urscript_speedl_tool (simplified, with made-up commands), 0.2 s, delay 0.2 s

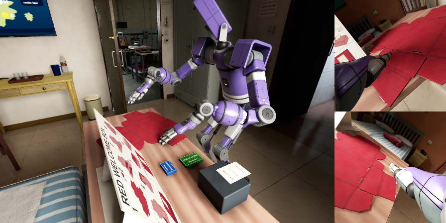R -171 430 1058, 0 100 -9, -81 -5 -59, 29, tips 55 104 74, 27 143 98, 4 154 102, -18 145 97. L 50 511 721, -9 99 6, 96 7 28, 30, tips 55 -104 75, 27 -144 97, 5 -154 102, -18 -145 98. Base. Camera 1254, -1 43 90, 100 2 0

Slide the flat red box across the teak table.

right: speedl(in_tool([0.069, 0.097, 0.128, -0.02, 0.03, -0.06]), a=5)
right: rq_move(176)
right: set_thumb([0.000, 0.000, 0.000])
right: set_index([0.000, 0.000, 0.000])
right: set_middle([0.000, 0.000, 0.000])
right: set_ring([0.000, 0.000, 0.000])
left: speedl(in_tool([0.000, 0.000, 0.000, 0.00, 0.00, 0.00]), a=5)
left: rq_move(176)
left: set_thumb([0.000, 0.000, 0.000])
left: set_index([0.000, -0.001, -0.006])
left: set_middle([0.000, 0.000, 0.000])
left: set_ring([0.000, 0.000, 0.000])
set_base([0.000, 0.000, 0.00])
